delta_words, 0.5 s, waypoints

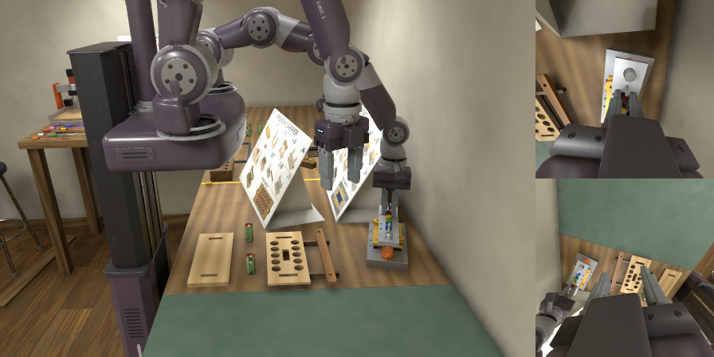R 133 327 767, 0 100 0, -89 0 -46, 55. L 312 533 1025, 0 100 -1, 97 0 -25, 15. Base. Camera 1488, -1 39 92, 100 3 0

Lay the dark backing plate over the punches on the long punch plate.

R away 1 tipaway 0 L up 6 tipright 1 open 15 B500500500
